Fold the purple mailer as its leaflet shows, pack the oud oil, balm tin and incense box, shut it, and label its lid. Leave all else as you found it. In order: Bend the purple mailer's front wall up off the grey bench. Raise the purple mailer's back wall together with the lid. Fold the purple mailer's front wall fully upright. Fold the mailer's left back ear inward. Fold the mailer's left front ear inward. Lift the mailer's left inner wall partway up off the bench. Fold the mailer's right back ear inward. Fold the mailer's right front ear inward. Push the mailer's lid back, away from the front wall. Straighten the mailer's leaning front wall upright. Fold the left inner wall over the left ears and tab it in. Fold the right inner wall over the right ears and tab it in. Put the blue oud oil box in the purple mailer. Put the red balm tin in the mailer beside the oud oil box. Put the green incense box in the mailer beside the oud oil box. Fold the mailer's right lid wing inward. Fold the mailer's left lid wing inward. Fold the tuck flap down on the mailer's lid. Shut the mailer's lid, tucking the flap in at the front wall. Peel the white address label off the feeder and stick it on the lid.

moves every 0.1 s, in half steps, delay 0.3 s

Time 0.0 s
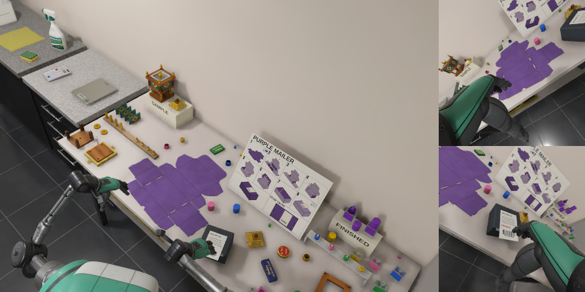C545 R495821421500600499569501572096t515488623i521606624m504606625r487607622l472604602e538782342 L411807474500600501431501427096t515512623i521394624m504394625r487393622l472396602e346814416

hold
R500492500e499484497 L498492499
R498476499e496456492 L498476499e513496506
R499456497501500498500e492428487 L498458499501500498500e519486508
R499444497e488420485 L499446497e519474508
R499446497e488424485 L499446497e514464507
R498452499e489432488 L500452500e511462505
R502460501e489438488 L502460501e509466501
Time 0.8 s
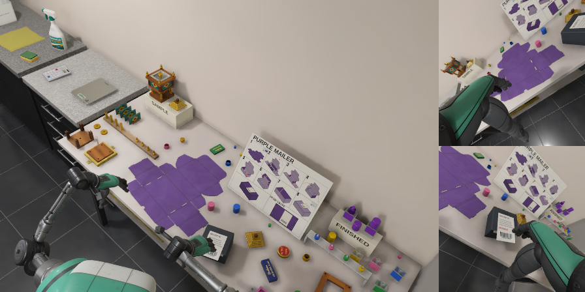C545 R495815420501600500569500572096t515488623i521606624m504606625r487607622l472604602e537774341 L411801474501600501431502428096t515512623i521394624m504394625r487393622l472396602e348813417

R501468503e489446491 L502468501e511470498
R502482501499500502500e491456492 L502480501e512482496
R500496500e496478495 L502494501499500502500e509496497
Re501498498
Re500502500 Le502502501
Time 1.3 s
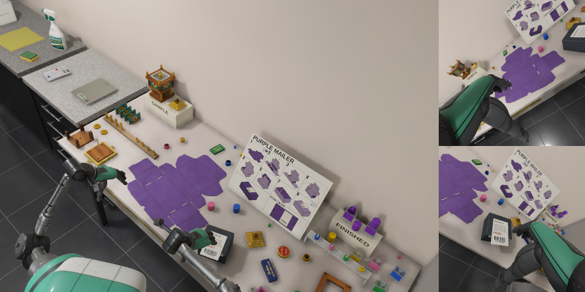C545 R495804421501600500569500572096t515488623i521606624m504606625r487607622l472604602e534756338 L411790474501600501431501428096t515512623i521394624m504394625r487393622l472396602e351804418

hold
hold
B500502500
B501506499
B503514498
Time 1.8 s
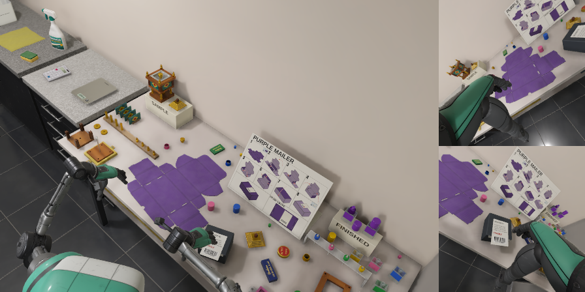C545 R495804421500600499569501572096t515488623i521606624m504606625r487607622l472604602e534753337 L411790475500600500431501427096t515512623i521394624m504394625r487393622l472396602e353803418

B505522496
L496504507500500500500 B507529495
B509536494
B511542493
R499500502 B512548492
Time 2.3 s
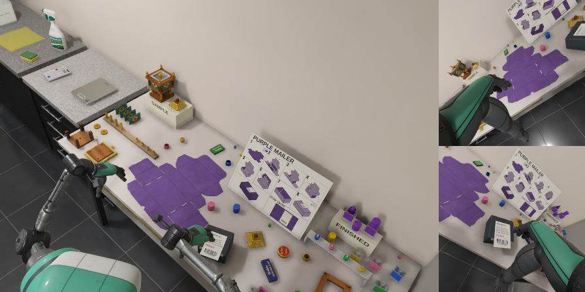C545 R492804425500600499570501572096t515488623i521606624m504606625r487607622l472604602e531753341 L409789479500600501431501428096t515512623i521394624m504394625r487393622l472396602e350803423

L499500502 B513553491
B513558491
B514561490
B515564489
B517566488
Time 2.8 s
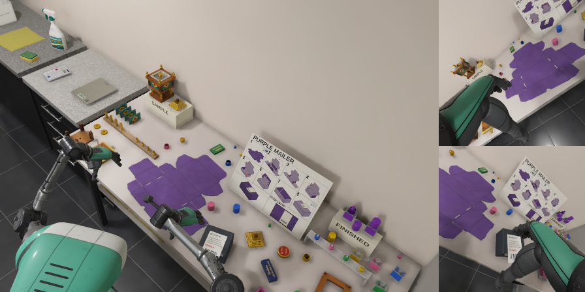C545 R482804444500600499572501570096t515488623i521606624m504606625r487607622l472604602e519753358 L400790501500600501429501430096t515512623i521394624m504394625r487393622l472396602e341803444

B517568489
B517569489
B516568489
B516567489
B516565489
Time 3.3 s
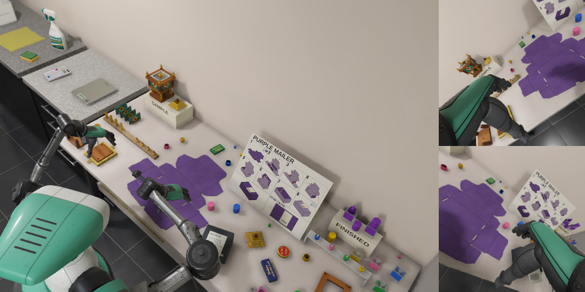C545 R469804469500600499574501567096t515488623i521606624m504606625r487607622l472604602e502753383 L389790528500600501426501433096t515512623i521394624m504394625r487393622l472396602e327803476

B515562489
B514558490
B513553491
B512548492
B510543493
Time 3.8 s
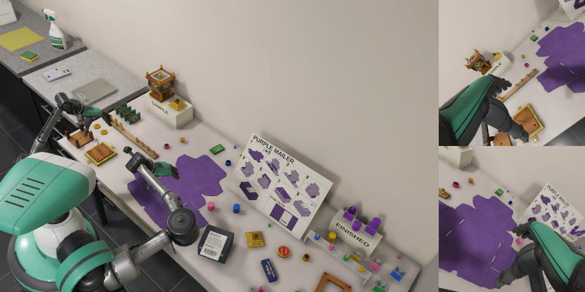C545 R455804500500600499577501564096t515488623i521606624m504606625r487607622l472604602e485753410 L378790563500600501423501436096t515512623i521394624m504394625r487393622l472396602e315803510

B508537494
B507530495
B506522496
B504515498
B502507499
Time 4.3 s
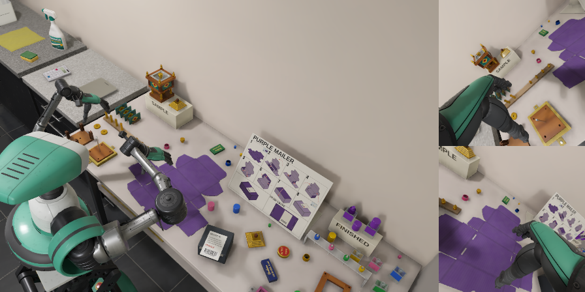C545 R447804519500600499579501562096t515488623i521606624m504606625r487607622l472604602e474753429 L371790584500600501422501438096t515512623i521394624m504394625r487393622l472396602e306803534

hold
hold
hold
hold
hold
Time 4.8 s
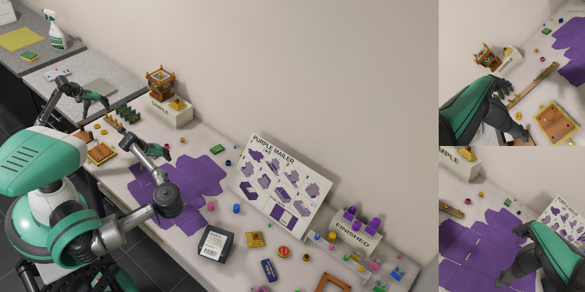C545 R445804523500600499579501561096t515488623i521606624m504606625r487607622l472604602e471753435 L370790589500600501421501438096t515512623i521394624m504394625r487393622l472396602e304803541

hold
Li499500500m500510500r500504501
Li497500500m500534493r500524499l501512505
Li495500500m501554471r501557481l505543504
Li495500500m502548457r502559455l507562480
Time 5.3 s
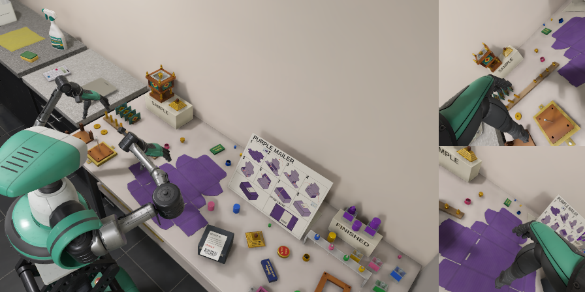C545 R445804523500600499579501561096t515488623i521606624m504606625r487607622l472604602e471753435 L370790589500600501421501438096t515512623i521394624m504394625r487393622l472396602e304803541

Lm502525462r502536451l505549456
Lm501507481r501510469l502520460
Lm500502493l500501478
Lm500501495r501500498l501500494
Lr501500498l501500498
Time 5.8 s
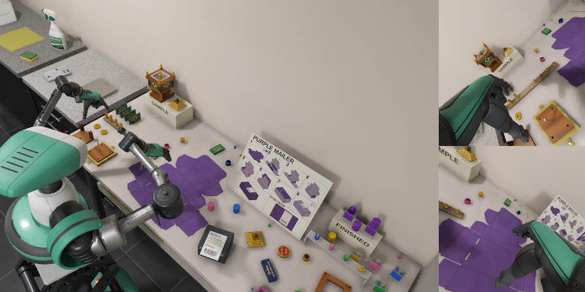C545 R445804523500600499579501561096t515488623i521606624m504606625r487607622l472604602e471753435 L370790589500600501421501438072t515512623i515395624m506456581r489460575l479462574e304803541

R498500499499500502500 Lr500500498l501500498
R493504500501502506500 Lr500500498
R487508501501504513500 Lr500500498l500500498
R481512500501506520500e502504497 Lr500500498
R474516500500508526500e502504497
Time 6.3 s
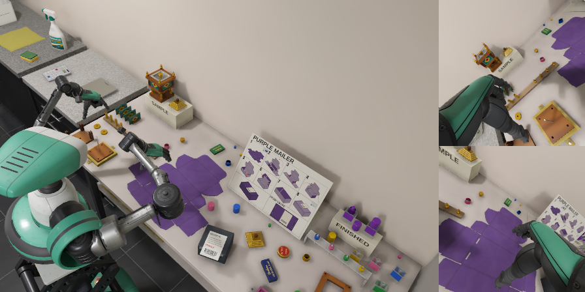C545 R445804523499600499579501561096t515488623i521606624m504606625r487607622l472604602e471754435 L370790588500600501421501438072t515512623i515395624m506457574r490460569l479461562e304803541

R464518500500512533500e503512499
R457520500499514542500e502520504
R451516501497518548500e504516498
R446510503498522554500e503520499
R437506504496526560500e503524499
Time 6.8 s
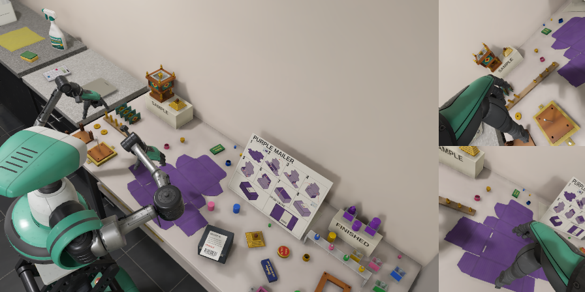C545 R437808523477597500581519555096t515488623i521606624m504606625r487607622l472604602e472756435 L370790588500600501421501438072t515512623i515395624m506457574r490460567l479462560e304803541

R432500505495530566500e504528498
R431488510492534571500e503528499
R434476514487540578500e504528493
R439464520483544584500e503532495
R445450526481548588500e504532491
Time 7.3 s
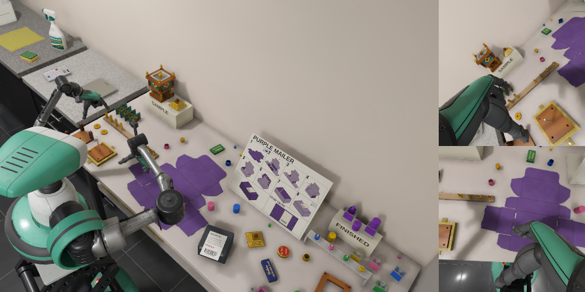C545 R420809525432573508570562536096t515488623i521606624m504606625r487607622l472604602e473761435 L370790588500600501421501438072t515512623i515395624m506457574r490460567l479462560e304803541

R457442532474552593500e504536491
R475430538469554597500e503538492
R496424546462554602500e501540491
R519422551457554606500e501542491
R540426555453554608500e499542490
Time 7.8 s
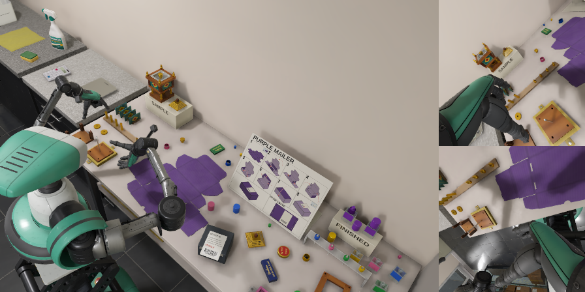C545 R405795532408511537513599501096t515488623i521606624m504606625r487607622l472604602e473769434 L370790588500600501421501438072t515512623i515395624m506457574r490460567l479462560e304803541

R556438554450548608500e498542489
R563450546448538607500e497538491
R556468535449528603500e497538491
R540484524454516595500e496536492
R525494517462508587500e493530496
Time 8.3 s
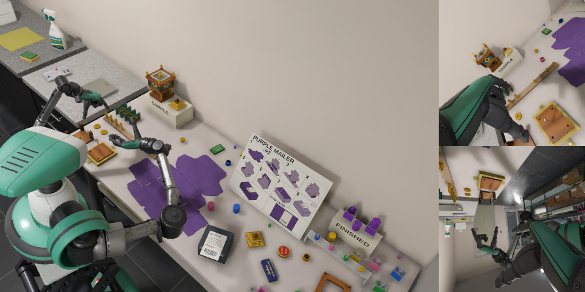C545 R414775547450466580424562479096t515488623i521606624m504606625r487607622l472604602e473779432 L370790588500600501421501438072t515512623i515395624m506457574r490460567l479462560e304803541

R521498516466506581500e492526497
R530502524466514573500e494524498
R545512537465528563500e495522497
R560534544457540551500e495522497
R560556540450542536500e494520494
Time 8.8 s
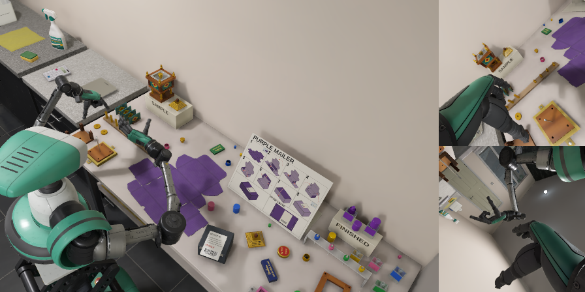C545 R425772554487476596404480482096t515488623i521606624m504606625r487607622l472604602e472786430 L370790588500600501421501438072t515512623i515395624m506457574r490460567l479462560e304803541

R548574525443536525500e494520494
R531586508439526517500e496518492
R520594492436516513500e497516493
R520598477436510513500e499514490
R527596463436508513500e502510487
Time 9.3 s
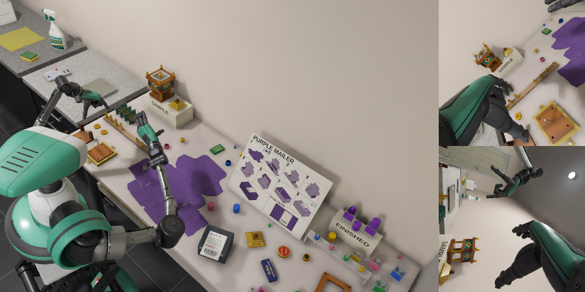C545 R439787563521520596419449528096t515488623i521606624m504606625r487607622l472604602e471791429 L370790588500600501421501438072t515512623i515395624m506457574r490460567l479462560e304803541

R541592453436508513500e504504486
R554586444439508513500e505500484
R561580437441508514500e507500483
R564568432445510514500e508496484
R559558429449510516500e508496484
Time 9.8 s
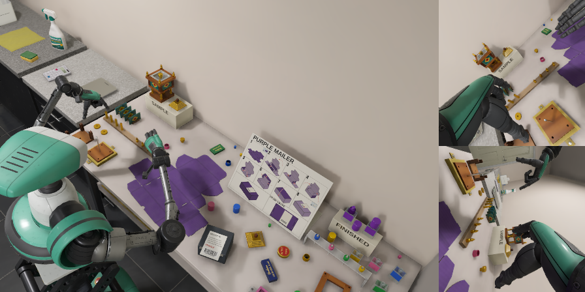C545 R447814554523570568428466560096t515488623i521606624m504606625r487607622l472604602e471794427 L370790588500600501421501438072t515512623i515395624m506457574r490460567l479462560e304803541

R552546429454508515500e507496486
R541536431457506515500e506496487
R533528435462504514500e505496489
R527520441467504514500e505496489
R521514447472502513500e504496491
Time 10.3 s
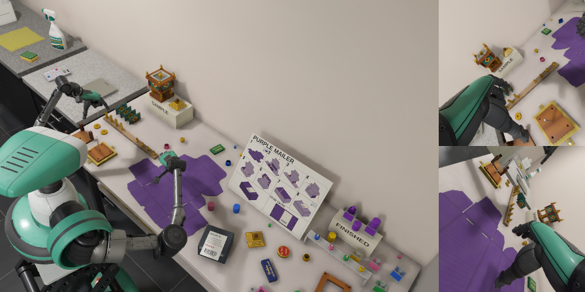C545 R461830534515595528436488575096t515488623i521606624m504606625r487607622l472604602e473794422 L370790588500600501421501438072t515512623i515395624m506457574r490460567l479462560e304803541

R517510456477502509500e503496492
R513506463483500508500e502498494
R509504472486500507500
R505502482489500505500
R503500492
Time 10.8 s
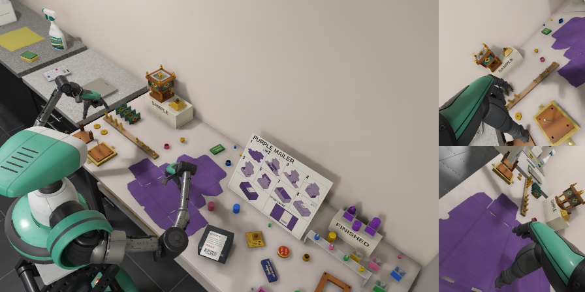C545 R467835520505600503438501579096t515488623i521606624m504606625r487607622l472604602e474793419 L370790588500600501421501438072t515512623i515395624m506457574r490460567l479462560e304803541

hold
hold
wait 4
Le476480496
Le457464493
Le452456492
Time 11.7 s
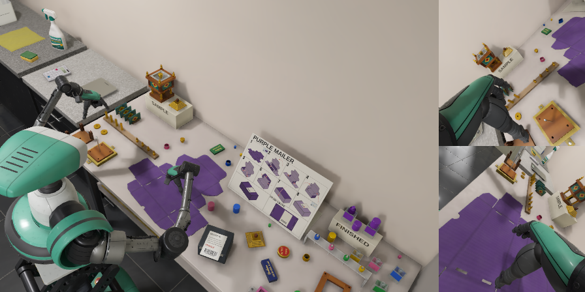C545 R468835516502600497438504578096t515488623i521606624m504606625r487607622l472604602e474792418 L370790588500600501421501438072t515512623i515395624m506457574r490460567l479462560e304803541

Le459458492
Le465460491
L500500500e468460491
Le471462490
Le475466491
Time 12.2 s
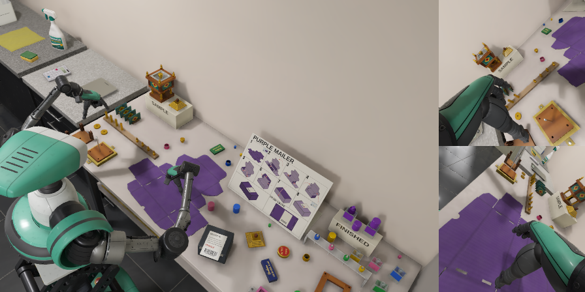C545 R468835516502600497438504578096t515488623i521606624m504606625r487607622l472604602e474793418 L370790588500600501421501438072t515512623i515395624m506457574r490460567l479462560e296795539

Le478462493
Le479466491
Le482470491
Le484468492
Le484468492
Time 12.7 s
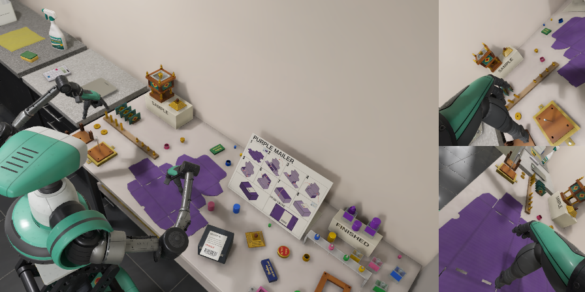C545 R468836516502600497438504578096t515488623i521606624m504606625r487607622l472604602e474793418 L370790589500600501421501438072t515512623i515395624m506457574r490460567l479462560e289785537

L501502498e487468494
Le487472491
Le488472492
hold
hold
